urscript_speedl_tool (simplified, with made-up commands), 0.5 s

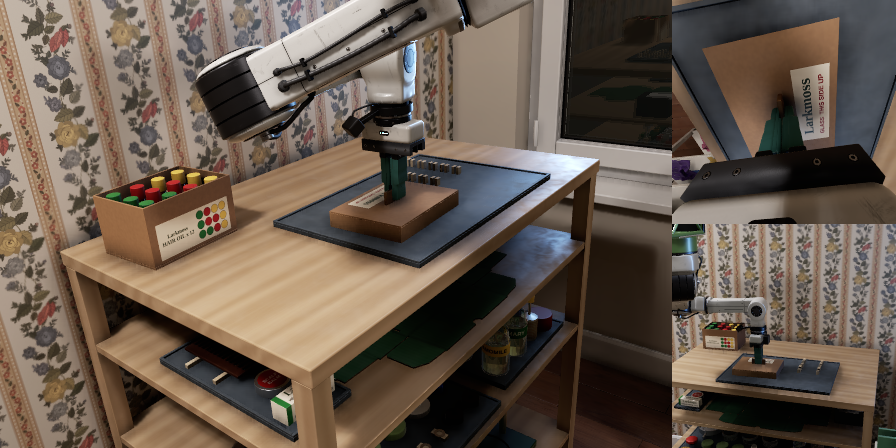R 74 358 1001, 0 100 0, -78 0 62, 5. Base. Camera 412, -3 38 92, 100 8 0

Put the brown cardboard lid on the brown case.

speedl(in_tool([0.016, 0.014, -0.204, 0.00, -0.01, -0.12]), a=5)
rq_move(238)
set_base([0.000, 0.000, 0.000])
